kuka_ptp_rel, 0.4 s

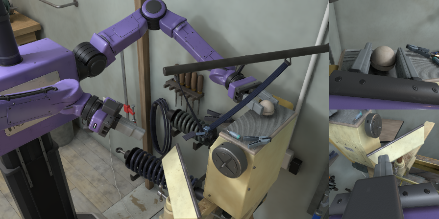R joints 120 14 78 120 22 76 -103, 461 132 1204, 79 46 -42, 50 -87 0, 0. L joints 166 65 -10 96 88 -30 38, 635 480 1204, 96 -26 -5, -26 -97 0, 49. Torso joints 824. Camera 946 -262 1739, -57 57 -59, 71 70 0

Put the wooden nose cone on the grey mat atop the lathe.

R: PTP_REL {A1 -0.63, A2 0.01, A3 0.42, A4 -0.13, A5 -0.34, A6 0.45, A7 -0.63}
R: GRIP(0.5)
L: PTP_REL {A1 -0.08, A2 0.23, A3 -0.06, A4 -0.03, A5 -0.06, A6 -0.12, A7 -0.09}
L: GRIP(39.1)
